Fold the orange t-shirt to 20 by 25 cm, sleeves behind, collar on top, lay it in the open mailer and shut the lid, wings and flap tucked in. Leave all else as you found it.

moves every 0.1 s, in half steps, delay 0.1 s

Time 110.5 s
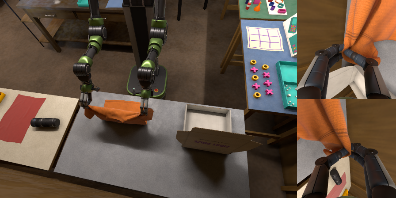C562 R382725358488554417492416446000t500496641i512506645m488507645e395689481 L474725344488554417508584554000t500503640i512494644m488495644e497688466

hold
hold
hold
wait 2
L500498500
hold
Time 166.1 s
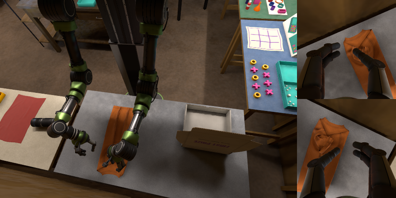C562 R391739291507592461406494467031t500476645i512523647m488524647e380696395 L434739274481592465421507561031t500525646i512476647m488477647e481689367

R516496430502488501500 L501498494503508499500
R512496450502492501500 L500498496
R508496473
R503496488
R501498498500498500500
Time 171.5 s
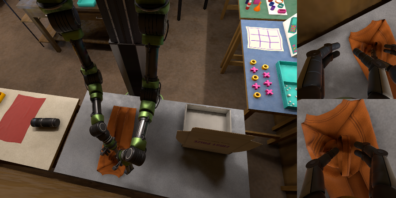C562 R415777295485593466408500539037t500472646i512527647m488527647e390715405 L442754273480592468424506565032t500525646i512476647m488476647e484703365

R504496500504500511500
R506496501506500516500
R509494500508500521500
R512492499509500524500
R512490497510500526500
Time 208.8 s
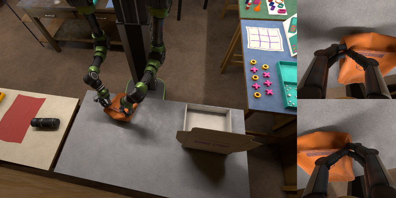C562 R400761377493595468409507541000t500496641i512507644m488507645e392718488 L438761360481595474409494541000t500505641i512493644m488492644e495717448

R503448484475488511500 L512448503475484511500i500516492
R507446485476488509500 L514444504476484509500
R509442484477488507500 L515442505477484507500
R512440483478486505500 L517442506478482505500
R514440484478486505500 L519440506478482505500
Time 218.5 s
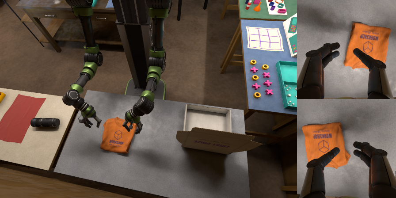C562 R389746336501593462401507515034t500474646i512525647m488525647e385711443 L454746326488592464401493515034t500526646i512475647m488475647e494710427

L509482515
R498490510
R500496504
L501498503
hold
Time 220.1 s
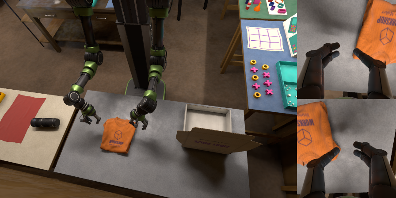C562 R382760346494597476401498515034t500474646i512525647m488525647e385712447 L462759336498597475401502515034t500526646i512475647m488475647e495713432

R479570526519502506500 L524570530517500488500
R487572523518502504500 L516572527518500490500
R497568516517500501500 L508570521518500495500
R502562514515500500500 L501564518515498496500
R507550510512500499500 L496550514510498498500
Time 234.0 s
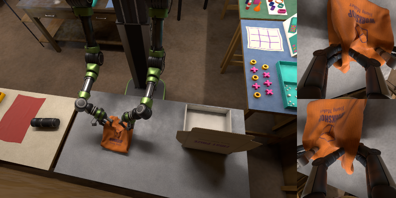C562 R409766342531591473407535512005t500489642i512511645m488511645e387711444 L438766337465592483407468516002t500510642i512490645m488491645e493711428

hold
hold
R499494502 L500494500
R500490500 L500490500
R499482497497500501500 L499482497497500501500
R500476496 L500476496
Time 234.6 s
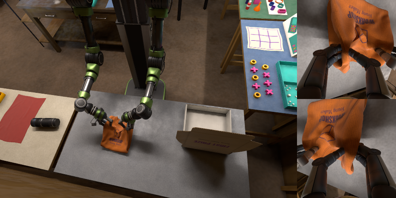C562 R408765342531591473407535512005t500489642i512511645m488511645e387711444 L438765337466592482407468516002t500510642i512490645m488491645e492711428

R499470493496500500500 L499470493496500500500
R500466491 L500466491496500500500
R499464488496502500500 L498464490496500500500
R499462488496502500500 L499464488495500502500
R498464490496500500500 L498466490
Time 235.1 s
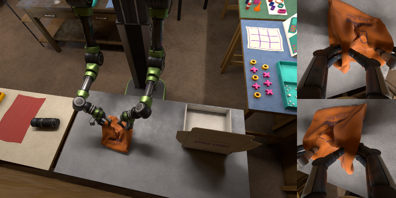C562 R408759339531590470407535511005t500489642i512511645m488511645e386711444 L437759335465592480407468517002t500510642i512490645m488491645e492711428

R499468493496500500500 L500470491
R499474493 L501474494497500501500
R500482496 L500480496
R501488498
hold
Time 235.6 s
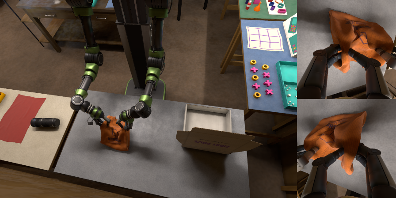C562 R408754337530590468407535511005t500489642i512511645m488511645e386711443 L437754333465591478407468518002t500510642i512490645m488491645e492710427

hold
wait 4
R500504504 L502504505
R501512507 L501512507
R501524512503500499500 L501524512503500499500
R502534514 L502534514504500500500
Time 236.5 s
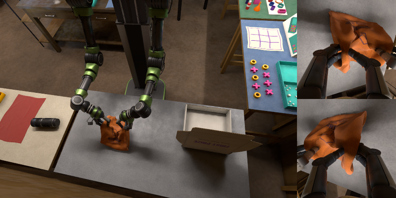C562 R408754338530590468407535511005t500489642i512511645m488511645e386711443 L437754333465591478407468518002t500510642i512490645m488491645e492710427

R502544519504500500500 L502544519504500500500
R502550521506500501500 L504550520507500499500
R502554519507500499500 L504554520507500499500
R503556517507500499500 L502556519507500499500
R502558514507500499500 L501558516507500499500
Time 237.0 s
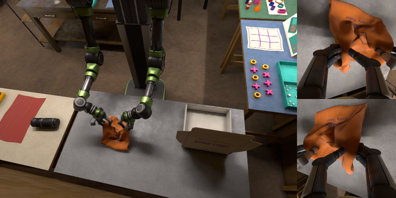C562 R408763341531591472407535512005t500489642i512511645m488511645e387711444 L438763336465592482407468516002t500510642i512490645m488491645e493711428

R501556513507500499500 L501558513
R501554512 L502554510505500498500
R502548510504500500500 L502548510504500500500
R500538509504500500500 L501538507504500500500
R501528507 L501528507
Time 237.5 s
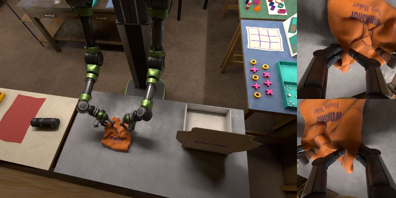C562 R409775343532592476407535513005t500489642i512511645m488511645e386710443 L438775339466593486406468515002t500510642i512490645m488491645e492710427

R500516504 L500516504503500499500
L501506503
hold
hold
hold
hold
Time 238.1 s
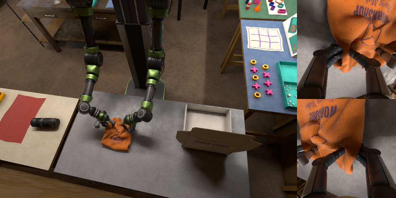C562 R409778344532592477407535514005t500489642i512511645m488511645e386710442 L438779339466593487406468515002t500510642i512490645m488491645e492710425

hold
R498498504 L498496505
R497498507 L497492507
R492498512 L492488512
R488498517 L489482515
R485496519 L485478519
R481494522 L483476523
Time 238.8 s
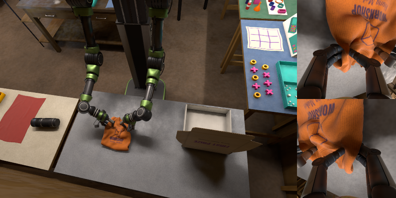C562 R407778345532592477407535514005t500489642i512511645m488511645e386711443 L437777341466593487406468514002t500510642i512490645m488491645e492710427

R480494524 L480474524
R480494524 L481472522
R481496522 L484474521
R485496519 L485478519
R488496517 L488482517
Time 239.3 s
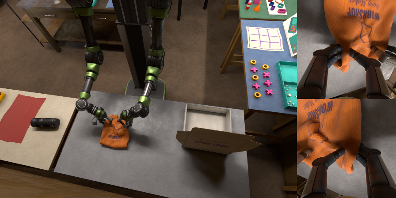C562 R403777350532592477407535514005t500489642i512511645m488511645e385712448 L433772345466593487406468514002t500510642i512490645m488491645e492712432

R491496511 L492486514
hold
R498498505
hold
hold
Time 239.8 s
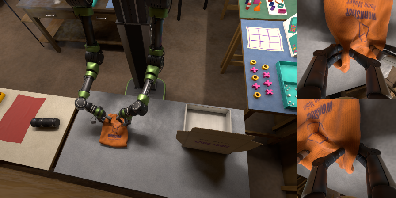C562 R402777351532592477407535514005t500489642i512511645m488511645e385713449 L432770347466593487406468514002t500510642i512490645m488491645e492713434

hold
L497506501
L495516502502500501500
L492524503
L492526503504500502500
L492528503
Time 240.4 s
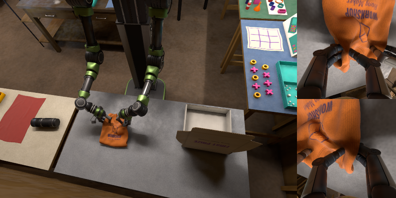C562 R402777352532592477407535514005t500489642i512511645m488511645e385713450 L431772347466593488406468514002t500510642i512490645m488491645e491713433

L492526503504502502500
L492526503
L492524503
L493518501504502495500t500485493i500511495m500512495
L496510500506502487500t500499500i500500499m500500499
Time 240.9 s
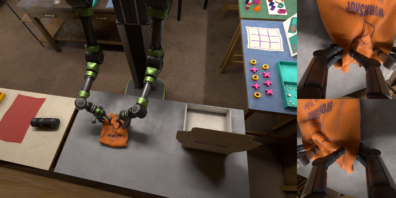C562 R402777351532592477407535514005t500489642i512511645m488511645e385713450 L429778347465593490407467514002t500510642i512490645m488491645e490711431

L500502500505502480500t500508503i500493502m500492502
L502498501501500474500t500510503i500491502m500491502
L505498502498500475500t500513503i500488502m500489502
L506496501496500476500t500510502i500494501m500494501
L508498501498500481500t500512501i500494500m500494500
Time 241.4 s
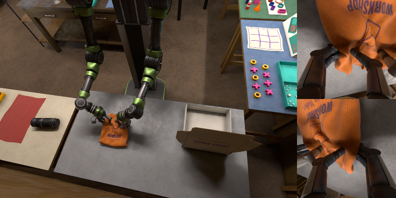C562 R402777351532592477407535514005t500489642i512511645m488511645e385713450 L429779347478597492403479515020t500519645i512482646m488482647e488710428

L508498501498500486500t500509500m500497500
L508498501t500511500i500494500m500495500
L509498500500500496500t500508499m500496500
L509500500t500508499i500494500m500494500
L511500500t500507499i500494500m500494500
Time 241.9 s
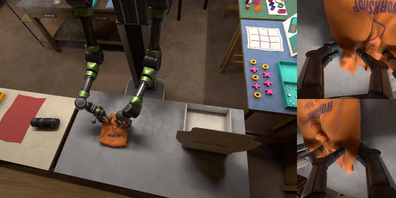C562 R402777352532592477407535514005t500489642i512511645m488511645e385713450 L431779347487599491402488515042t500533646i512474647m488474647e487710429

L511500500499500502500t500506500i500494500m500494500
L511502500500500504500t500504500
L508502501500500509500t500501500
L504504502502500514500t500499500
L502504501502500514500t500498500
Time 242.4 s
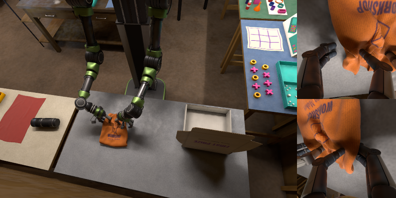C562 R402777352532592477407535514005t500489642i512511645m488511645e385713450 L433779346485598491402486515056t500540645i512467647m488468647e488710429

L502502501501500513500t500498500i500502500m500502500
L499502502500500509500t500495501
L497502503501500507500i500504500m500503500
L495502502501500507500t500495500m500503500
L495502502501500507500t500495500i500504500m500504500
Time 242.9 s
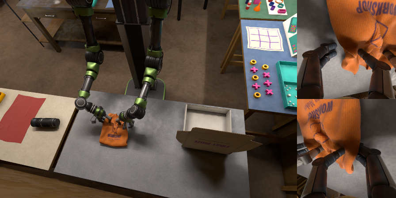C562 R402777352532592477407535514005t500489642i512511645m488511645e385713450 L433779346477597492403479515050t500536646i512469647m488469646e489710428

L495502502501500507500t500495500
L494502504501500507500t500495500i500504500m500504500
L494502504501500507500t500495500
L496502505501500507500t500494499i500505499m500504500
L497502503500500509500t500486496i500511497m500510498
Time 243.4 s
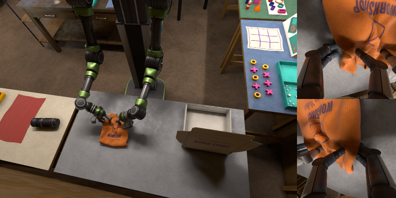C562 R402777351532592477407535514005t500489642i512511645m488511645e385713450 L431780347473596494405474515038t500529646i512474647m488474646e489710428

L497502503500500509500t500477491i500519494m500517495
L495500502500500509500t500474489i500521493m500521493
L495498502500500509500t500482493i500516495
L495498502501500512500t500491497i500510498m500509498
L495498502501500513500t500493498i500508498m500507499
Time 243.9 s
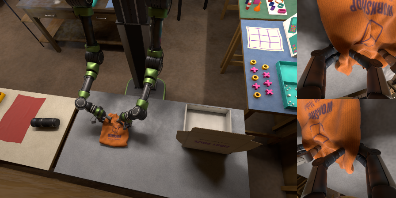C562 R402777351532592477407535514005t500489642i512511645m488511645e385713450 L430780347467594494406468515004t500510640i512489643m488489642e490710428

L497500503502500514500t500493498i500507498
L497500503502500514500t500491497i500508497m500507498
L497500503503500517500t500490497i500509498m500508498
L497500503502500519500
Lt500491497i500508498m500507498
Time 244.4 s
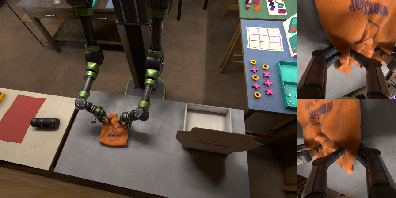C562 R402777352532592477407535514005t500489642i512511645m488511645e385713450 L429780347458591496410459514005t500511642i512490644m488489644e490710427

Lt500492497m500506498
Lt500494498i500505498m500504499
Lt500493498i500506498m500505499
Lt500486494i500512496m500511496
Lt500482491i500515494m500515494
Lt500479489i500518492m500517493
Lt500479488m500517492
Lt500478488i500518491
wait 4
R500494500 L499492502
R500488500 L500486500498498499500
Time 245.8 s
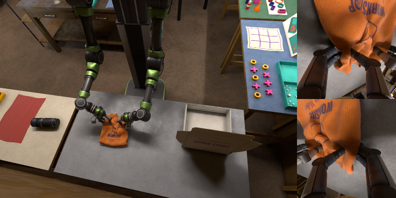C562 R402777352532592477407535514005t500489642i512511645m488511645e385713450 L429780347453588496412454514004t500511643i512491645m488490645e491710426

R501480498 L500474500495498498500
R501474498502500501500 L500466500494498495500
R501468498 L500456500492496494500
R499462497 L501450498492496494500
R500456496499502502500 L502446496490496493500
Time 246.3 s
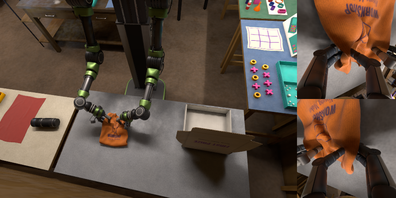C562 R402773351531592478407535514005t500489642i512511645m488511645e385713450 L429775347455589493411456514004t500511643i512491645m488490645e491711429

R501454494497502501500 L502444495492496494500
R503450493495502502500 L503444493492496494500
R504448491493502501500 L502444490491496496500
R505446489493502501500 L502446490491498496500
R503446488493502501500 L503446488491498496500
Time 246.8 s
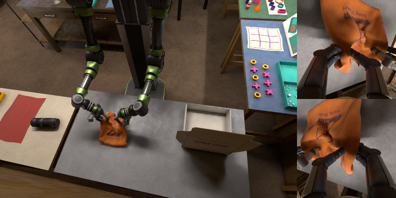C562 R402764349530592475407534514005t500489642i512511645m488511645e386713450 L429764345459590486409461514003t500511643i512491645m488490645e492713433

R503450488493502501500 L503450488493498497500
R504456491493502501500 L502454490493496497500
R503464493494502499500 L503464493
R502472496 L502472496495498498500m500517492
R503482499
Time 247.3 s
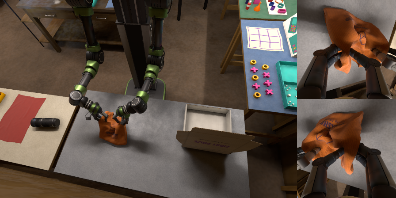C562 R403755347529591471407534514005t500489642i512511645m488511645e386713451 L430755342462590481408464514003t500511643i512491645m488490645e492713434

hold
hold
hold
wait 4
R498504505 L500502504
R496510509 L498506510502500501500
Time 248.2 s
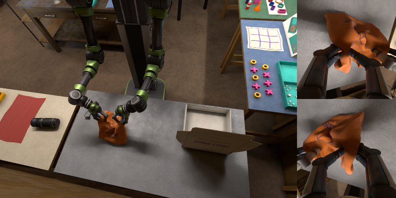C562 R403753346529591470407534514005t500489642i512511645m488511645e386713451 L430753342462590479407465514003t500511643i512491645m488490645e492713434

R493520515502500501500 L495514515503502499500
R491528520 L493520521505502498500
R488536525504498500500 L489526524505502498500
R487540529504498500500 L488530527505502498500
R484544530505498498500 L487532529508504497500
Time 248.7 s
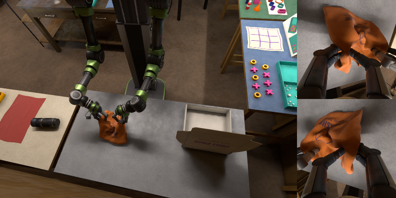C562 R401758349529591471407534514005t500489642i512511645m488511645e386714453 L428757345463591482407465514003t500511643i512491645m488490645e492713435

R486546531505498498500 L489534530508504497500
R487548529504498500500 L489532528508504497500
R488550527504498500500 L490532526506502496500
R488550525504500500500 L488532525506502496500
R489548524504500500500 L489530524507502494500
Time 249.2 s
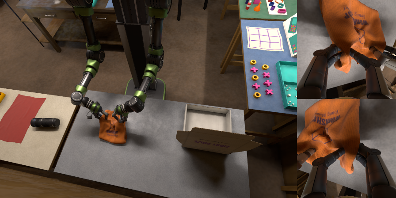C562 R398768355530592475407534514005t500489642i512511645m488511645e385715455 L426764351465593488407467514003t500511643i512491645m488490645e491714436

R490546522 L490528522
R491540520502498501500 L494524519504502495500
R493532516 L494520517503502497500
R494524513502500501500 L497514512
L499508508
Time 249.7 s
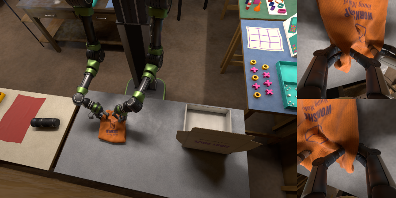C562 R396777359530592477407534514005t500489642i512511645m488511645e385715456 L424769355467594491406469514003t500511643i512491645m488490645e490714437

hold
hold
hold
L502508501501500498500
L502516501
L502522501502500496500
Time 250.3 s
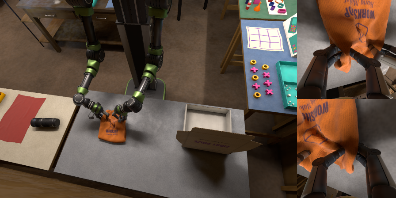C562 R396778359530593477407534515005t500489642i512511645m488511645e385715457 L424771355468594492406469514003t500511643i512491645m488490645e490714437

L501524503
L501526503
L501526503501502498500
L502526501502502496500
L500524500500500496500t500479489i500518492
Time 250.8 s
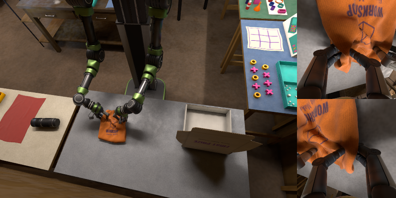C562 R396778359530593477407534515005t500489642i512511645m488511645e385715457 L424776355470595493405471515003t500511643i512491645m488490645e489713436

L500516500500500489500t500485493i500512495m500512495
L502506501500500480500t500498499i500500499m500500499
L502500501500500476500t500508502i500492501m500492501
L504498500499500473500t500509503i500491501m500491502
L506500501498500475500t500514503i500488501m500488502
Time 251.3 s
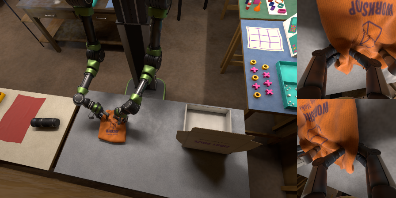C562 R396778359530593477407534515005t500489642i512511645m488511645e385715457 L424779355480598493403481515011t500514644i512486646m488486645e488712434

L506500501498500481500t500511502i500492501m500494501
L508500501498500486500t500513501i500490501m500494500
L509500500497500488500i500496500
L509500500499500488500t500511500i500495500m500494500
L509500500498500490500t500509500i500496500m500495500
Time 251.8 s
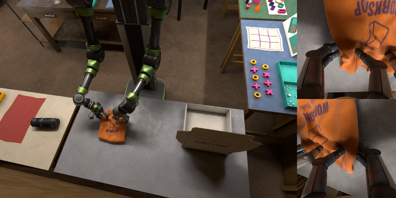C562 R396778359530593477407534515005t500489642i512511645m488511645e385715457 L426779355492599492401494515038t500530646i512474647m488476647e486712433

L508502501t500509499i500495500m500494500
L508502501t500508499i500494500m500494500
L508504501t500507499i500495500m500495500
L509504500501500503500
L508506501501500507500t500502500m500498500
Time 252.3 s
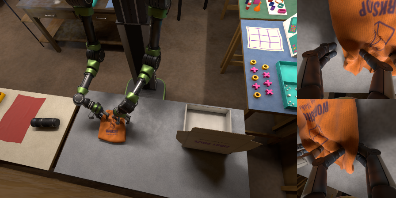C562 R396778359530593477407534515005t500489642i512511645m488511645e385715457 L428779354496600491401497515056t500541645i512467647m488468647e486712434

L506506501502500510500t500500501
L504506502501500512500t500498501
L504506502501500513500t500497501
Lt500496501
Lt500496501
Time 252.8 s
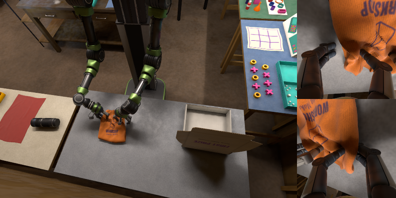C562 R396778360530593477407534515005t500489642i512511645m488511645e385715457 L429780354488599492402489515056t500540645i512467647m488466647e487712434

L502506501501500503500t500496500
Lt500496500
Lt500496500
hold
Lt500497500
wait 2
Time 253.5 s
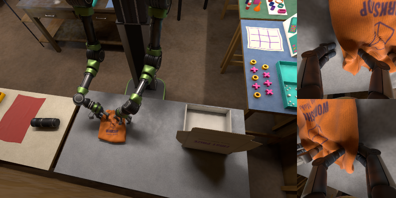C562 R396778360530593477407534515005t500489642i512511645m488511645e385715457 L429780354486599493402488515052t500535646i512467647m488466646e487712434

L501508503499500497500m500499501
L501508503498500495500i500501500m500500501
L499508502t500495499i500503500m500503500
L497508503t500491498i500506499m500506499
L497508503500500500500t500485496i500511498m500511498
L497508503t500484496i500512497m500512498
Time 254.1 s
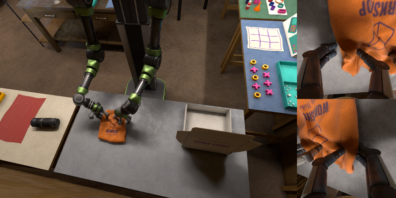C562 R396778360530593477407534515005t500489642i512511645m488511645e385715457 L428780354488599492402490515044t500531645i512471646m488469646e487712434

L497506503502500501500t500485496i500511497m500511498
L497504503501500503500t500490498i500508499m500508499
Lt500495500i500504500m500504500
L498502504t500499502i500501501m500501501
L498502504499500502500t500501502
